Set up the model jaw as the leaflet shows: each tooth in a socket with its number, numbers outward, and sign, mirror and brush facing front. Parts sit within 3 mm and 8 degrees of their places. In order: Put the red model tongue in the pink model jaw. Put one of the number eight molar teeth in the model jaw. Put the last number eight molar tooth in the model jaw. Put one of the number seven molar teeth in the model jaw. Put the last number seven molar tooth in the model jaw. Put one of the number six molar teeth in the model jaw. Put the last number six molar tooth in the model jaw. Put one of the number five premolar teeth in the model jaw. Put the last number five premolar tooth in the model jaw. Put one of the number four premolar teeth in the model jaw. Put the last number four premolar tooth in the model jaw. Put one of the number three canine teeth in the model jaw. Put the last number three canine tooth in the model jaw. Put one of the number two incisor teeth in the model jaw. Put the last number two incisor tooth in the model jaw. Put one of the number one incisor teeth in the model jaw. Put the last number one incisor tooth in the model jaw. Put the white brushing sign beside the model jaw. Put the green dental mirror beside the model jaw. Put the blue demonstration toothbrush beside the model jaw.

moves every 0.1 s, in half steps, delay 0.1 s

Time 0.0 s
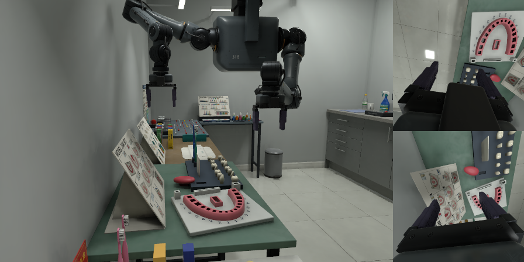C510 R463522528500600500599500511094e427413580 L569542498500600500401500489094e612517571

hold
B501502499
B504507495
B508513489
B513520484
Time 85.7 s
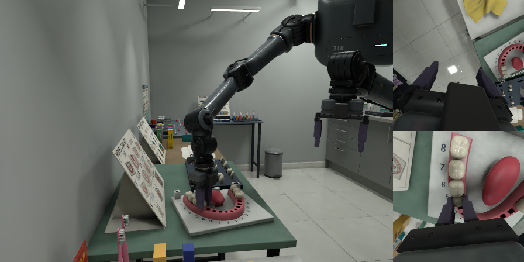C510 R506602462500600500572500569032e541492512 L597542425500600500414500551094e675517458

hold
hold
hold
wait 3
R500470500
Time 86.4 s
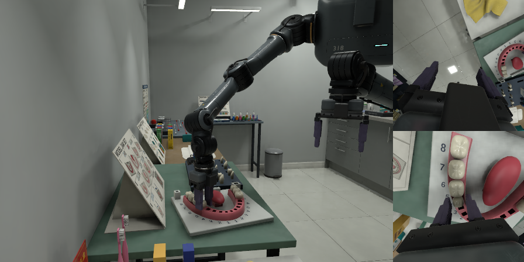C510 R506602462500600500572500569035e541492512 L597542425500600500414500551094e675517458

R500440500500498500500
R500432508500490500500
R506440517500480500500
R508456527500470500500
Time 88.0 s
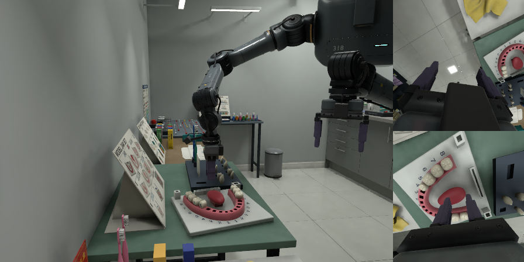C510 R513586490499600500487500599035e526476551 L597542425500600500414500551094e675517458

R511506541502464500500
R509506541500464500500
R509506541500464498500
R509504541500464498500
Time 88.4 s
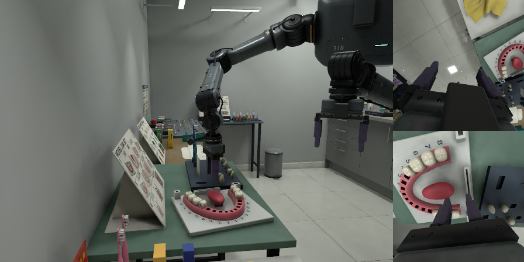C510 R515587500500600500460500592035e525473558 L597542425500600500414500551094e675517458

R511504541500464500500
R512506542500464500500
R511506541500464500500
R511506541500464500500
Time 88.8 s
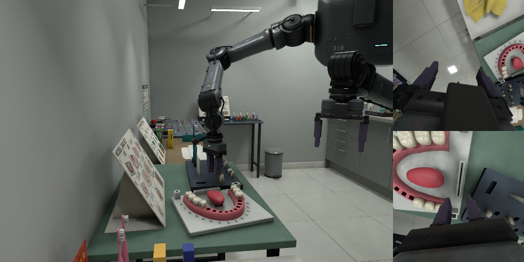C510 R518588509500600500436500577035e526469564 L597542425500600500414500551094e675517458

R509506541500464500500
R509506541500464500500
R509506541500464500500
R509504541500464500500
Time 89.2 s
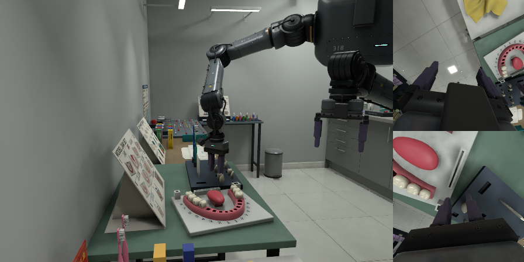C510 R520590518499600500417500555035e526466569 L597542425500600500414500551094e675517458

R511504541500464500500
R512506542500464500500
R511506541500464500500
R509506541500464500500
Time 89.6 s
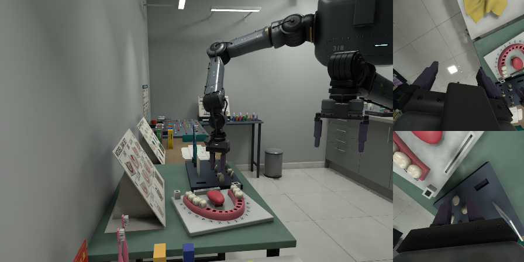C510 R523591527499600500405499530035e527462573 L597542425500600500414500551094e675517458

R509506541500464500500
R509508541500464500500
R511512541500464500500
R510518537500468500500
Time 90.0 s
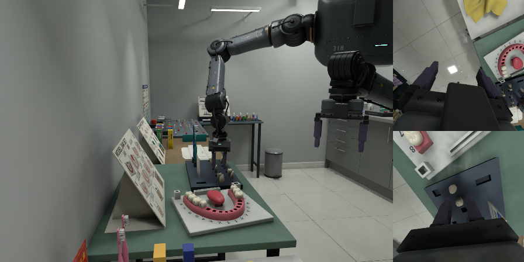C510 R525593536499600500400499502035e527459577 L597542425500600500414500551094e675517458

R509524531500472500500
R504516518500484500500
hold
hold
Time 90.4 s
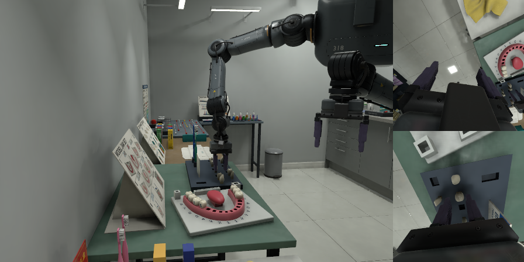C510 R526596541499600500401499489035e528460577 L597542425500600500414500550094e675517458

R500500500
R500504500
R500522500500500498500
R498538498
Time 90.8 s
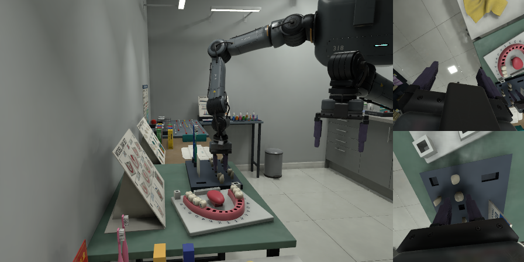C510 R526598541500600500401500489035e528462576 L597542425500600500414500551094e675517458

R500538498
R500530498502500500465
R498518500
hold
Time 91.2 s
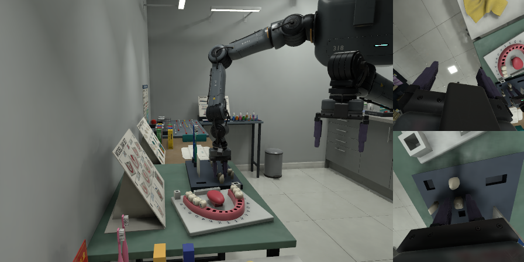C510 R526605540501600501401501489035e528468574 L597542425500600500414500551094e675517458

R500502502
hold
R500500500
hold
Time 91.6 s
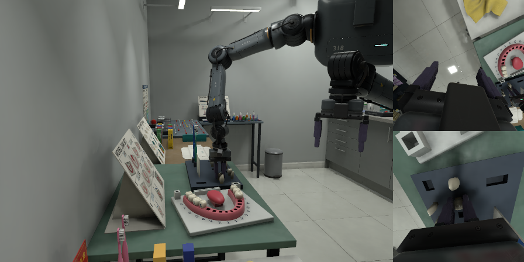C510 R526605541501600501401501489022e528468574 L597542425500600500414500551094e675517458

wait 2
R500468500
R501436496
R502422483500504500500
R508426461500506498500
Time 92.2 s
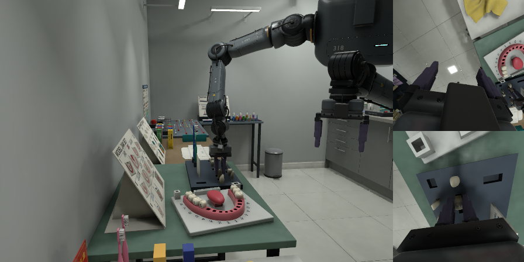C510 R526596540500600501401500489022e528459577 L597542425500600500414500551094e675517458

R514440433500508498500
R516456410500510500500
R520472399502510500500
R520480397502510500500
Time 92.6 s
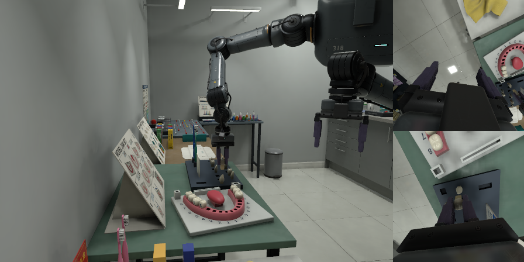C510 R529584524500600500400500496022e526460573 L597542425500600500414500551094e675517458

R519484395500510500500e490542437
R519484395500508500500
R519484393500508500500
R521486395500510500500
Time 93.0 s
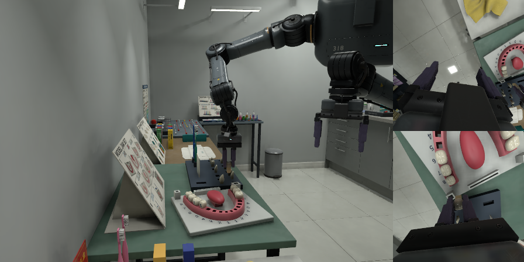C510 R533580500501600500400501503022e524470559 L597542425500600500414500551094e675517458

R521488395500510500500
R520496401500508502500
R517514420500508502500
R510532444500506500500
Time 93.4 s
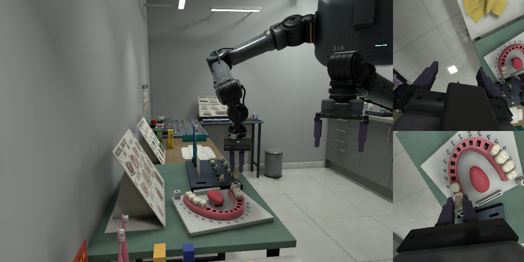C510 R538578478500600500401500510022e526478541 L597542425500600500414500551094e675517458

R504548474
R503554493
R500548502
R500536500
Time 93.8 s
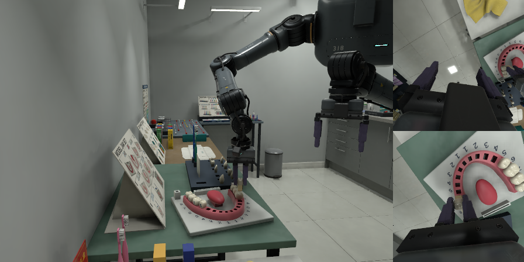C510 R539589472501600501401501512022e529484536 L597542425500600500414500551094e675517458

R500526500
R500520500
R500512500
hold
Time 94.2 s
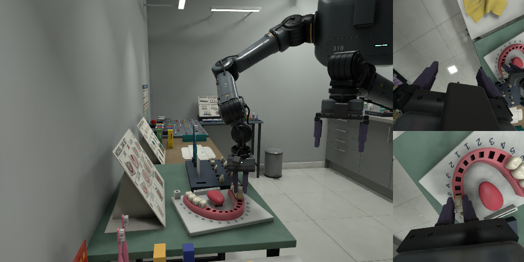C510 R539595472501600501401501512022e531486535 L597542425500600500414500551094e675517458

hold
hold
R500504502
R500512502
R500520502
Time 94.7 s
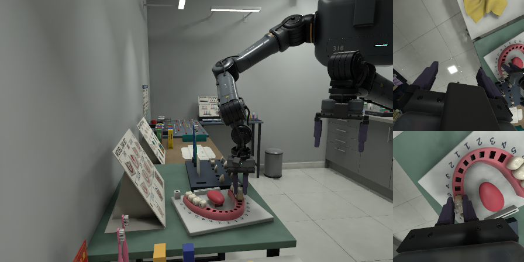C510 R539596473501600501401501512022e531487534 L597542425500600500414500551094e675517458

R500524500
R500528500
R500528502
R500516502
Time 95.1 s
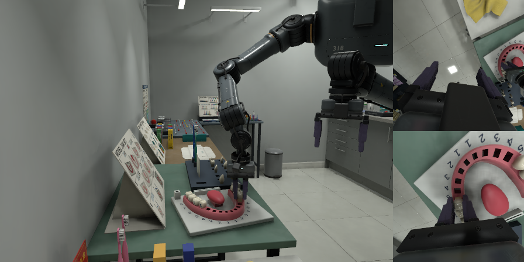C510 R539601473501600501401501512022e533489533 L597542425500600500414500551094e675517458

R500504500
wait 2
R500502500500500500515
R500502500500500500513
hold
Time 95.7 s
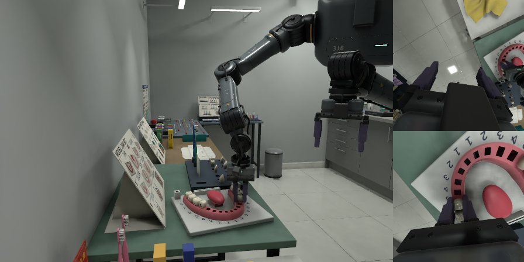C510 R539602473501600501401501512022e533489533 L597542425500600500414500551094e675517458

hold
hold
hold
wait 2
R500470500
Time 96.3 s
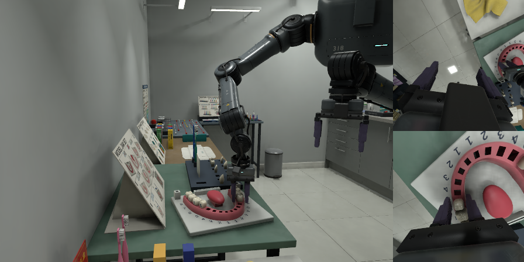C510 R539603473501600500401501512035e533490533 L597542425500600500414500551094e675517458

R500442502
R497440515
R500454535500498500500
R501474567500496500500
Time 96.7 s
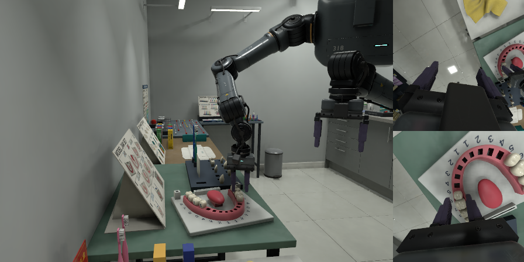C510 R539591476500600500401500511035e529483539 L597542425500600500414500551094e675517458

R501492594502492500500
R500502607502490500500
R500504607500492500500
R500506607500492500500
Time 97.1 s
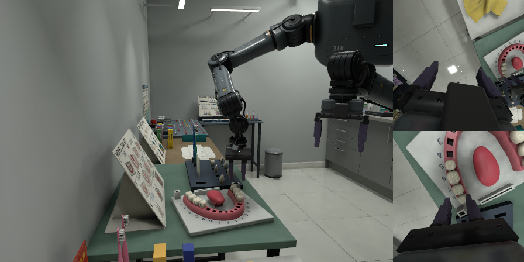C510 R539590499500600501400500505035e526476557 L597542425500600500414500551094e675517458

R500506609500490498500
R500506609500490498500
R500506609500492500500
R502504606498492500500
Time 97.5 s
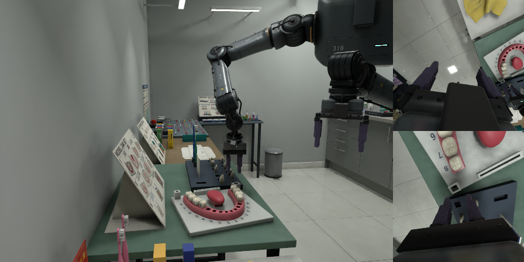C510 R539591523500600501400500498035e527465572 L597542425500600500414500551094e675517458

R500504607500490500500
R500506607500490500500
R500510600500492500500
R500518582500494500500
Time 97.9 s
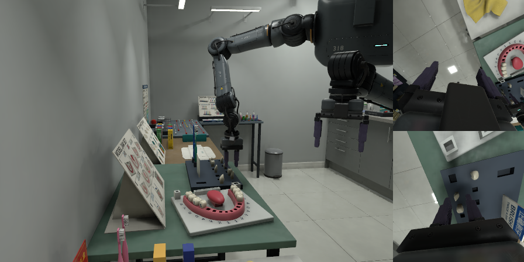C510 R539593547500600501400500491035e529456581 L597542425500600500414500551094e675517458

R500524555
R500516527498498500500
R500506508
hold
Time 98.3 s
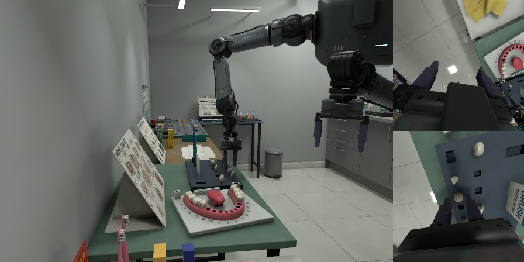C510 R539596554500600500401500489035e529456582 L597542425500600500414500550094e675517458

hold
R502520500502500500500
R502540500
R503542497
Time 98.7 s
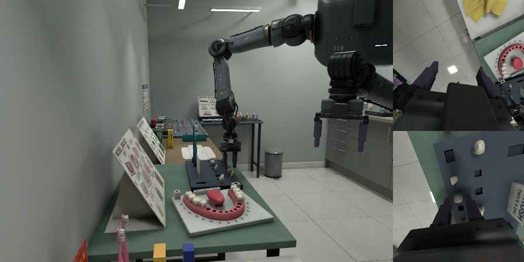C510 R539601554500600501401500489035e529460580 L597542425500600500414500551094e675517458

R502532500500500500465
R500518500
R500506500
hold
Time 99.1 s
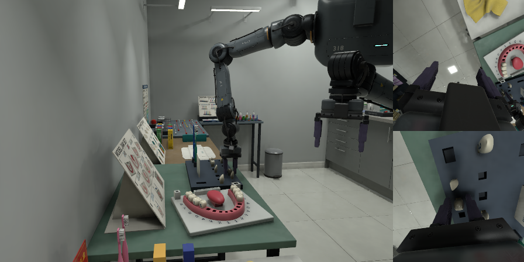C510 R539605554500600501401500489028e530464579 L597542425500600500414500551094e675517458

hold
hold
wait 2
R500468500
R500436498
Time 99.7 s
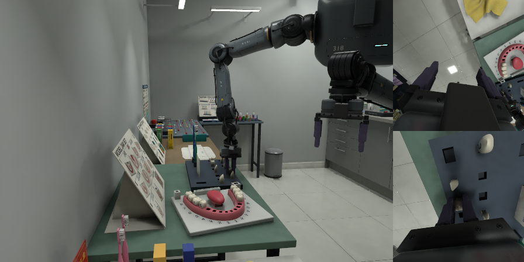C510 R540604554500600501401500489021e529462580 L597542425500600500414500551094e675517458

R499426486500502498500
R500430465500506498500
R500444436502510500500
R499458414502512500500
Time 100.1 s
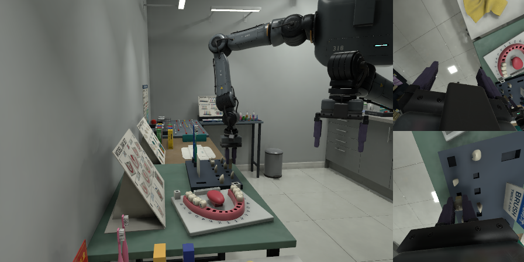C510 R539588549500600500400500492021e529452582 L597542425500600500414500551094e675517458

R498472400500512500500
R497484398500512500500
R499488398500512500500
R499488398500512500500e488544445
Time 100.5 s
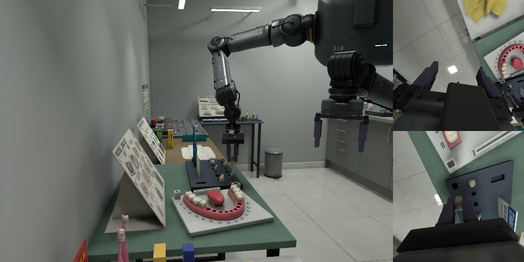C510 R539583527501600500400501502021e527459576 L597542425500600500414500551094e675517458

R498488400500512500500
R497488398500512500500
R500490400502512500500
R499488398500512502500
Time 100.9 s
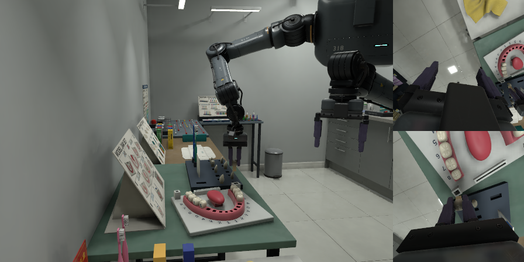C510 R538580504501600500401501511021e525469561 L597542425500600500414500551094e675517458

R497488398500512502500
R498490400500512500500
R500494400500512500500
R499500404500510500500
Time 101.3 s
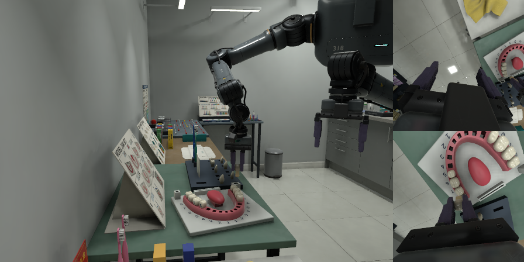C510 R538578481501600501402500521021e526477543 L597542425500600500414500551094e675517458

R499518424500508500500
R500536453500506500500
R499548478
R499552494500502502500
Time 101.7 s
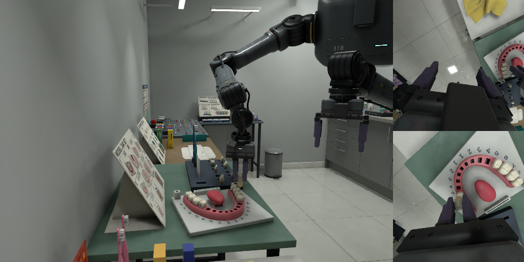C510 R538583467501600501403501526021e529483531 L597542425500600500414500551094e675517458

R500546500
R500536502498500500500
R500528502
R500522500
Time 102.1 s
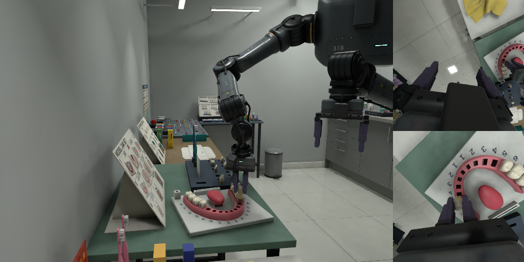C510 R538593467501600501404500527021e532487530 L597542425500600500414500551094e675517458

hold
hold
R498500502
hold
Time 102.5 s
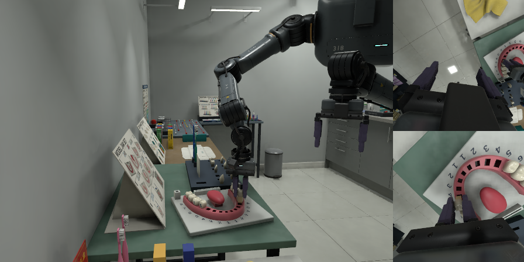C510 R538595466500600501404500527021e532487529 L597542425500600500414500551094e675517458

hold
hold
R500504500
R498512500
R500520500
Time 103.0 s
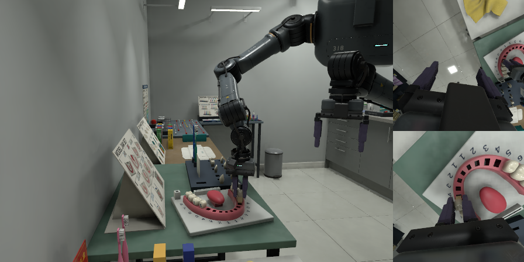C510 R537595467501600501404500527021e533488529 L597542425500600500414500551094e675517458

R500524500
R500528500
R500526500
R500516500
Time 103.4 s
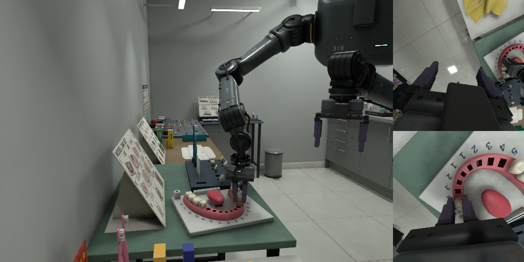C510 R537601467501600501404500527021e535491527 L597542425500600500414500551094e675517458

hold
hold
R500502500500500500514
R500502500500500500513
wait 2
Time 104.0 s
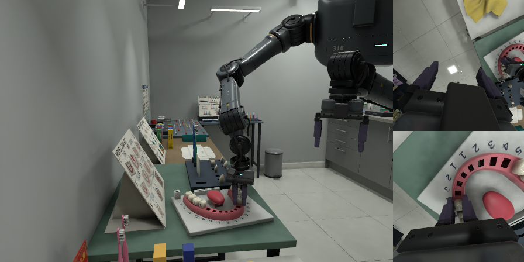C510 R537602467501600501404501527021e535491527 L597542425500600500414500551094e675517458

hold
hold
hold
hold
R500470500
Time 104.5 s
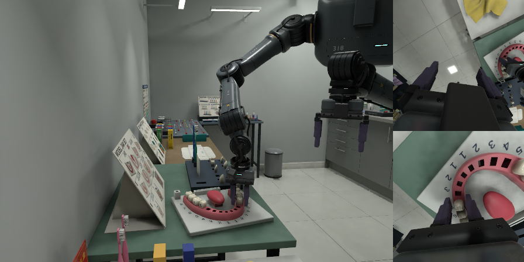C510 R538603467501600501404501527034e535491527 L597542425500600500414500551094e675517458

R500442502
R495434513
R495442532500498500500
R491462561500494500500
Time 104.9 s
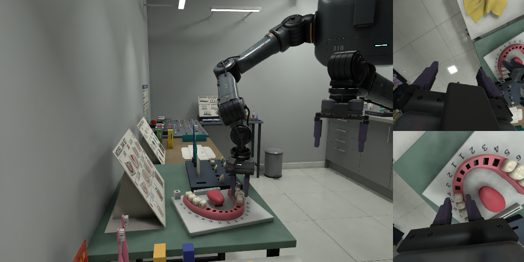C510 R537591469500600500404500526034e530484534 L597542425500600500414500551094e675517458

R487480587502492500500
R486496602502490500500
R486504602500490500500
R485506604500490498500
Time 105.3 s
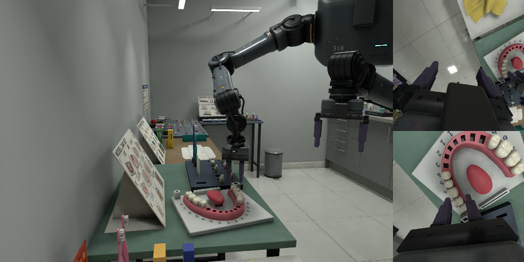C510 R534587488500600501402500520034e526477552 L597542425500600500414500551094e675517458

R485506604500492498500
R485506604500492500500
R487506604500490500500
R485506604500490500500
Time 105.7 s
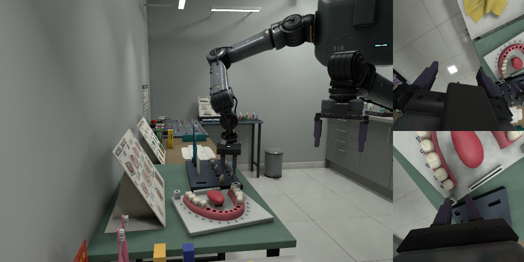C510 R531588512500600501401500513034e526467568 L597542425500600500414500551094e675517458

R485506604500492500500
R484506602500492500500
R484506602500490500500
R484506602498490500500
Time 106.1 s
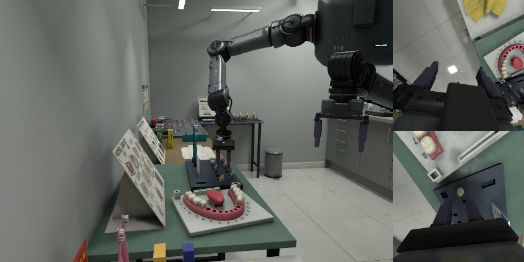C510 R528590535500600501400500506034e528457578 L597542425500600500414500551094e675517458

R485506604498492500500
R485506606500492500500
R485504604500490500500
R484504602500490500500
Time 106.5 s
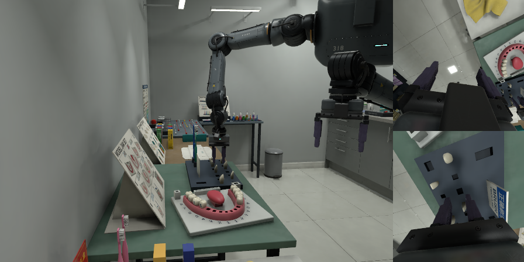C510 R525591558500600501400500499034e529449584 L597542425500600500414500551094e675517458

R485506604500492500500
R485508604500492500500
R485510598500490500500
R489518576500492500500
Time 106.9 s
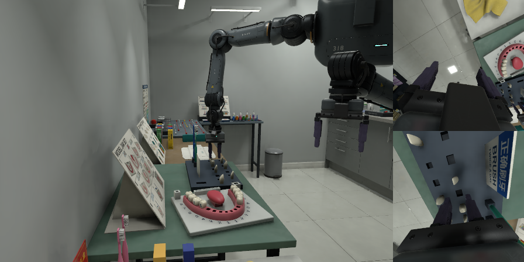C510 R521592581500600501400500492034e530448585 L597542425500600500414500551094e675517458

R493524551500496500500
R498516525
R500504508
hold
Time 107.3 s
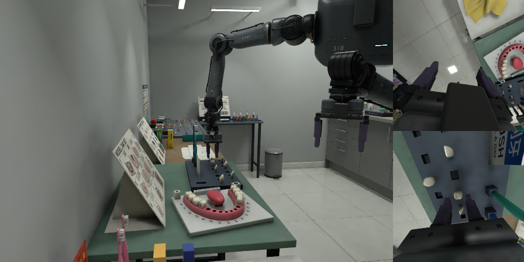C510 R520596591500600501401500489034e530451585 L597542425500600500414500550094e675517458

hold
R502522498
R502542500
R504544499
